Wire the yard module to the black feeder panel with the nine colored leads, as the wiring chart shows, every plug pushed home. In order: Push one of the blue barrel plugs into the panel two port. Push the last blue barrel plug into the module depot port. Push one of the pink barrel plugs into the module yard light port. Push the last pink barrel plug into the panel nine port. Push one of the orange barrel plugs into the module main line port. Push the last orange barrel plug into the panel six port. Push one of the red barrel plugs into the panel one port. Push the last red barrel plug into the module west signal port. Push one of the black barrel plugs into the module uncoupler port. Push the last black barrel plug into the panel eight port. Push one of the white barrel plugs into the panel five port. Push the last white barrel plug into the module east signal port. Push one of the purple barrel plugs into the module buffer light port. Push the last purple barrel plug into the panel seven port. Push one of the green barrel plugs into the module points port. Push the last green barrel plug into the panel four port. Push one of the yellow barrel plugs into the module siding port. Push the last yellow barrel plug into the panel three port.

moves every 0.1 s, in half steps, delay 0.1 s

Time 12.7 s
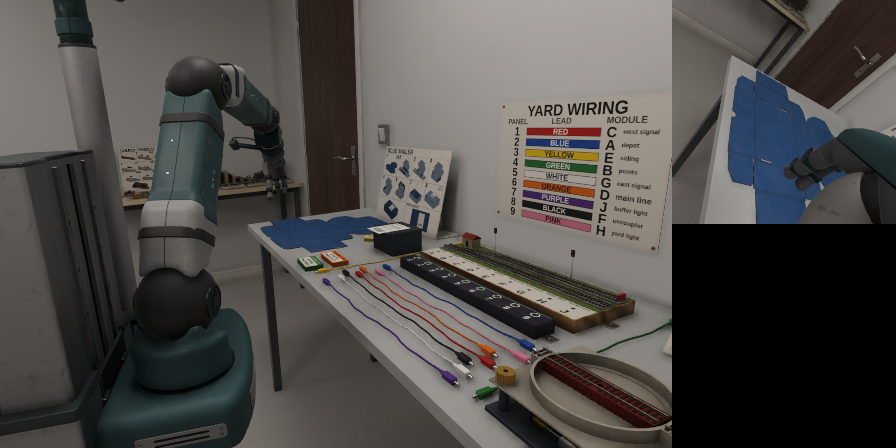C513 R456547546500600500513500599096t515488623i521606624m504606625e446483430

hold
Rm500498500
Ri498500500m500481499
Ri496500500m500456485
Ri495500500m501444462
Ri496500500m502457456
Rm502480467
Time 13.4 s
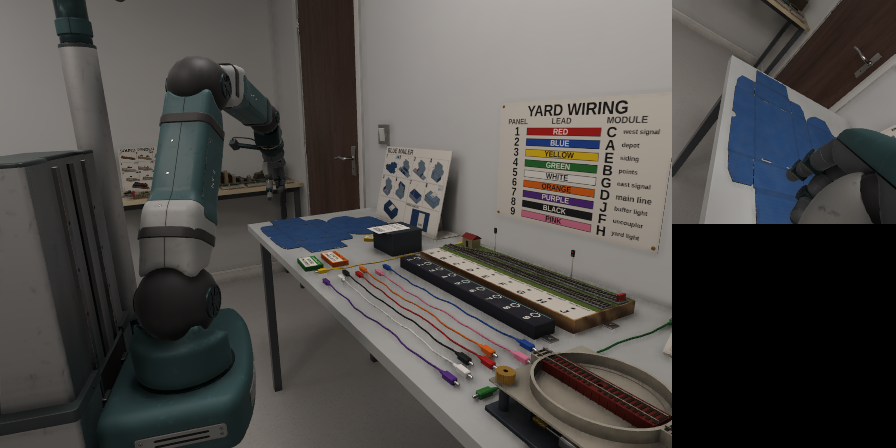C513 R456547546500600500513500599081t515488623i518606624m504563611e446483430

hold
Rm501498493
Rm500500495
R500498500
R500492500e500492500
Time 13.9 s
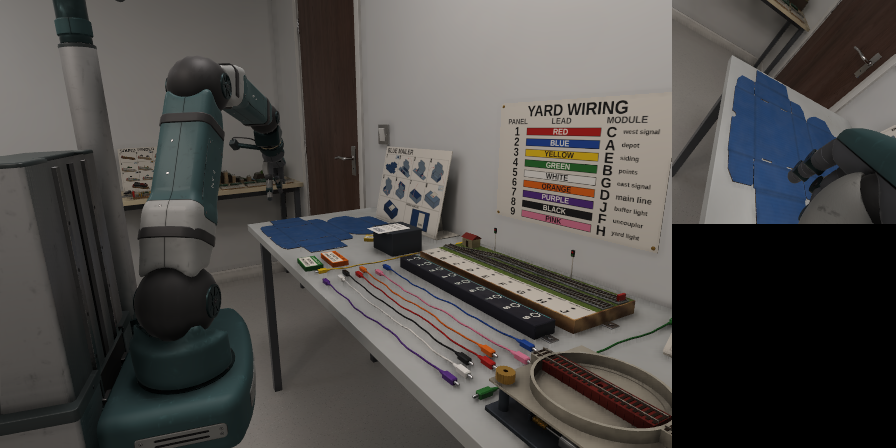C513 R456547546500600500513500599072t515488623i516605624m506543575e446483430

R500484500e500482500
R500474500e500474500
R501468498e500468500
R501462498e500462500
R500454500e500458500
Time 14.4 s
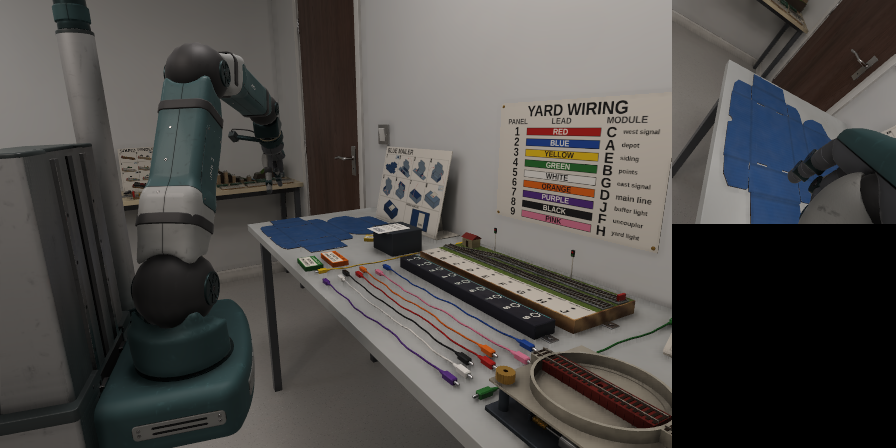C513 R456542546500600500513500599072t515488623i516605624m506544574e446478430

R500448500e500456500
R500446500e501456498
R500452500e500456500
R500456500e500456500
R500456500e500456500
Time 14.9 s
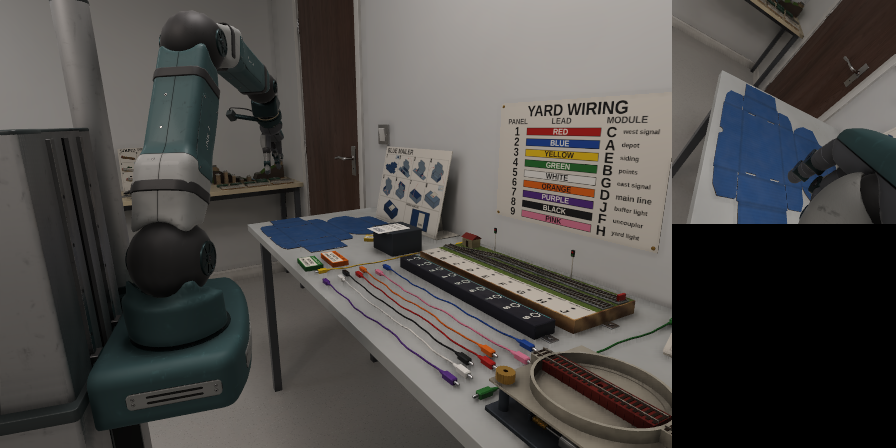C513 R456528546500600500513500599072t515488623i516605624m506544574e446467430

R500456500e500456500
R501456498e500456500
R500458500e500456500
R500456500e500456500
R500458500e500456500
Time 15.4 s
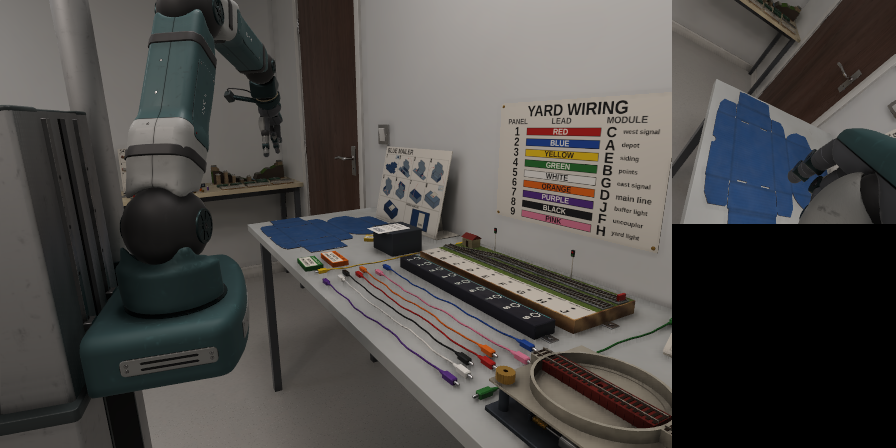C513 R456518546500600500513500599072t515488623i516605624m506544574e446455430

R501456498e500456500
R501456498e500456500
R500454500e500456500
R500458500e500456500
R500456500e500456500
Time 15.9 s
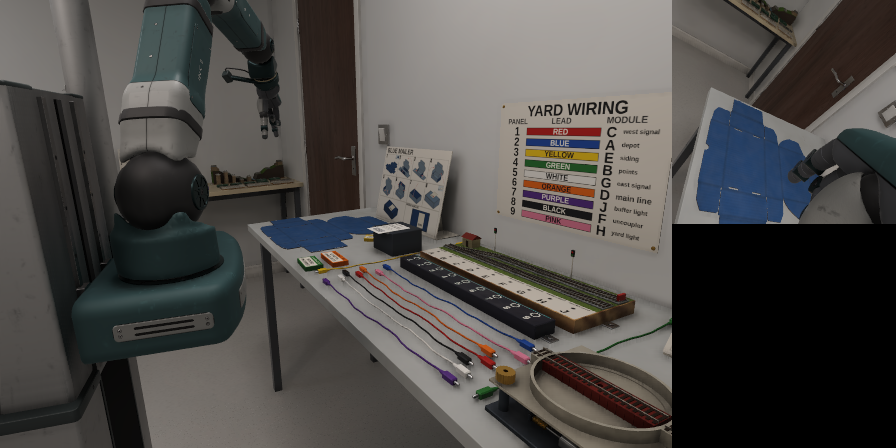C513 R456505546500600500513500599072t515488623i516605624m506544574e446444430

R500454500e500456500
R500456500e500456500
R500456500e500456500
R500456500e500456500
R501456498e500456500
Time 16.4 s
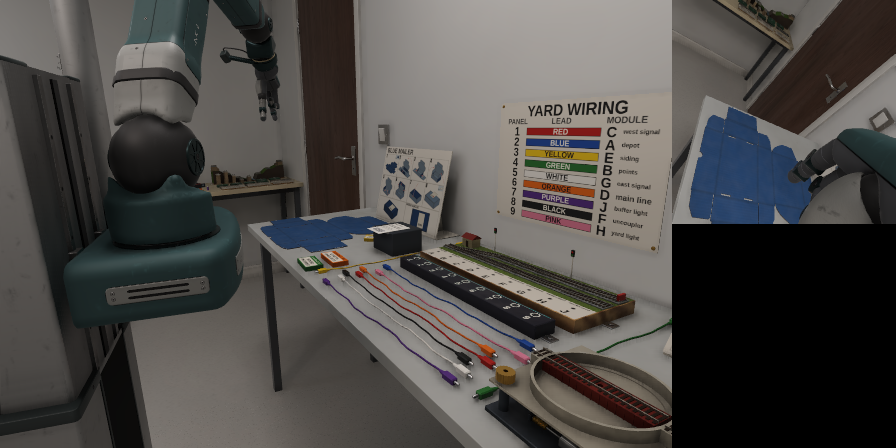C513 R456493546500600500513500599072t515488623i516605624m506544574e446432430

R501458498e500456500
R500454500e500456500
R500456500e500456500
R500456500e500456500
R500458500e500456500
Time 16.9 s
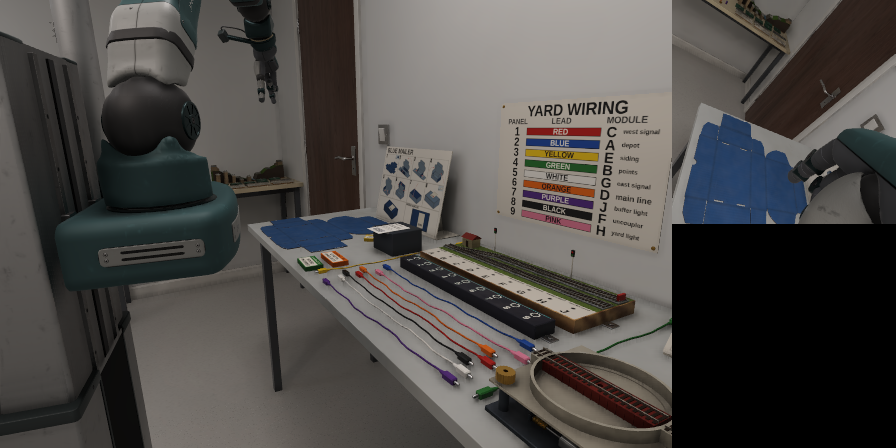C513 R456482546500600500513500599072t515488623i516605624m506544574e446421430

R500456500e500456500
R501456498e500456500
R501458498e500456500
R500464500e500456500
R500472500e499462502
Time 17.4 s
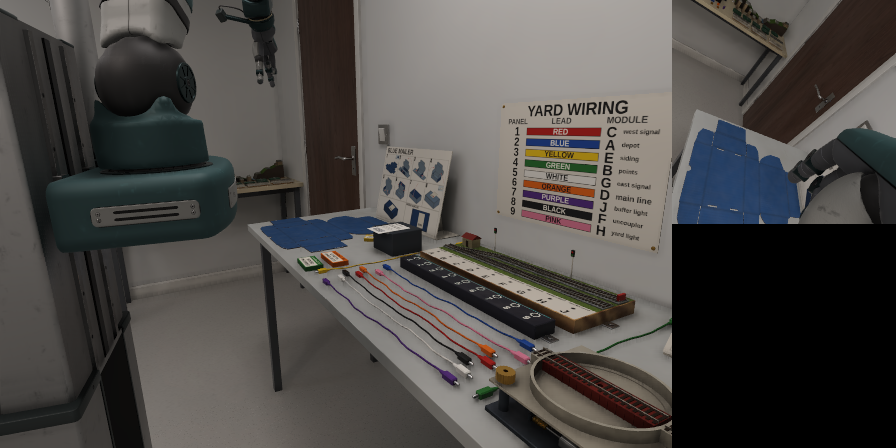C513 R456471546500600500513500599072t515488623i516605624m506544574e446409430

R500480500e500474500
Re500488500
R501496498
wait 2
R500498500
hold
R512504489500502500500t500510501i500485501
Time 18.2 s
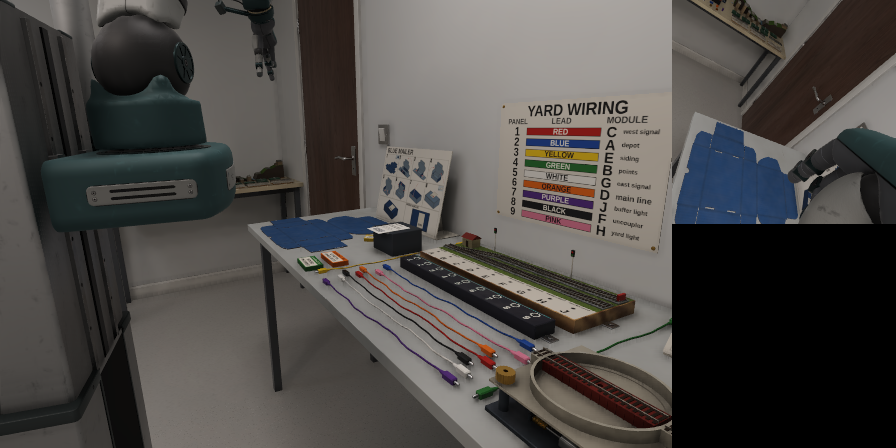C513 R456467546500600500513500599072t515488623i516605624m506544574e446403430

R535516467500508500500t500512501i500483501
R560528443500514500500t500513501i500485501
R578538424500516500500t500512500i500487500
R589544416500520500500t500513500i500487500
R594546414498522499500t500513500i500488500
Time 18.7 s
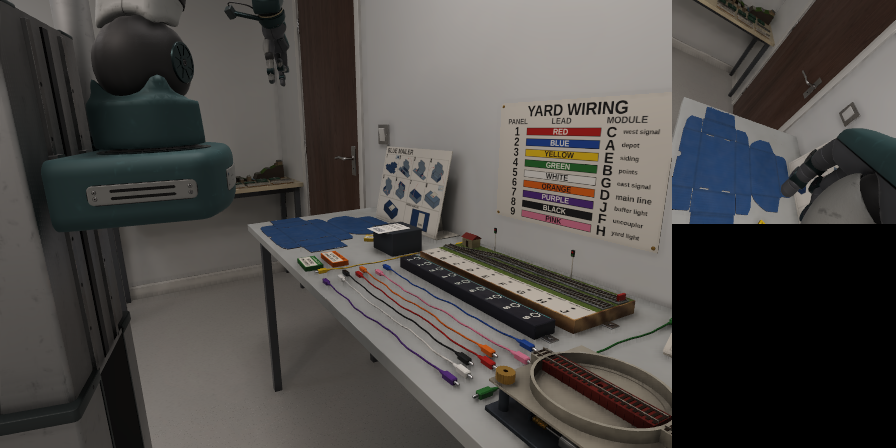C513 R465472538499600500520500598051t515500624i516588625m506544574e447400423

R594546414498522499500t500512500i500488500
R594546412498524499500t500511500i500489500
R596544413498524499500t500509500i500488500
R596544413498526499500t500509500i500495500
R596546413498526499500t500510500i500495500
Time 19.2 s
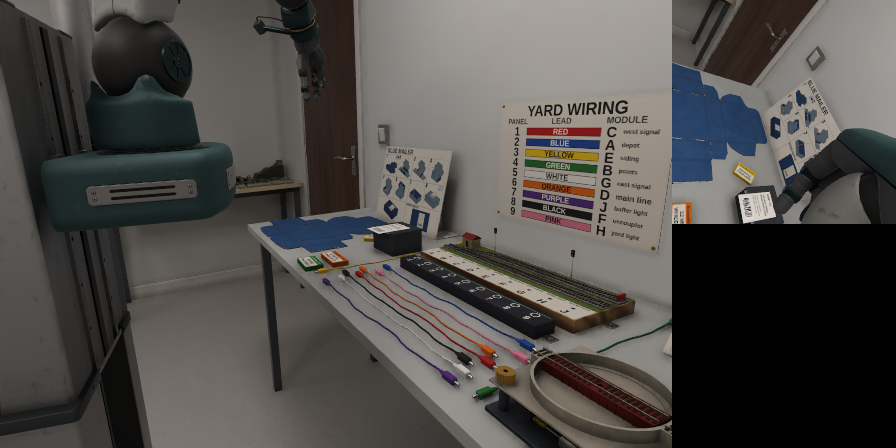C513 R490485514499600500541500591021t515520624i516568625m506544574e450397412

R598546413498528499500i500499500
R599546411498528499500t500505499i500491498m500500499
R597546409498528499500t500503500i500498500m500500501
R595546408498528499500t500506498i500493498m500500499
R594548406498528499500t501516495i502487495m500500497
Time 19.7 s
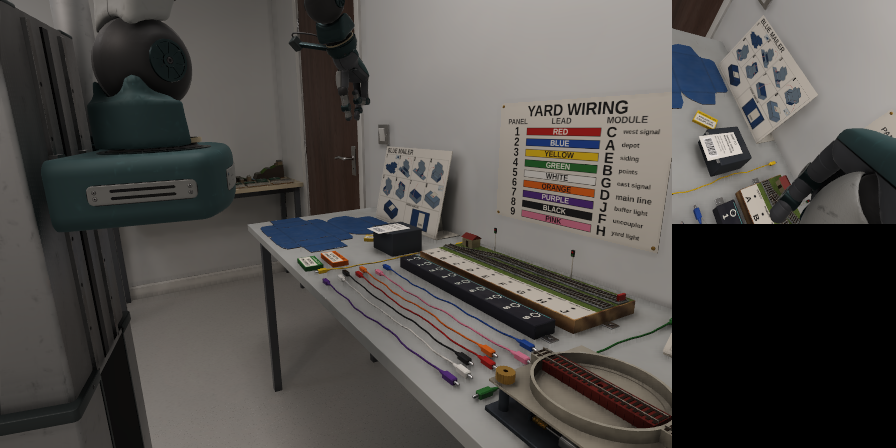C513 R513497492498600499562501578007t515530624i516560625m506544574e454396408

R591548403501528498500t500502500i500499500m500500499
R584550398501530498500t501505499i501496499m500500499
R575552393498530499500t500494502i499507502m500500502
R568554389498528499500t500495502i499507502m500500502
R559556384498528499500
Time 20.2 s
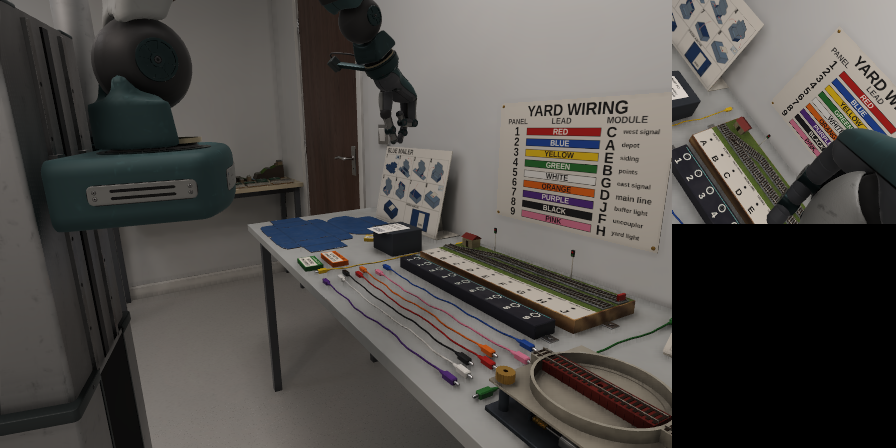C513 R532509470498600500579501562000t516537623i517554623m506544572e462398408

R549556381498528499500t499497501
R538556376498530499500
R528556375498530499500
R516556373498530499500
R506558372498530499500
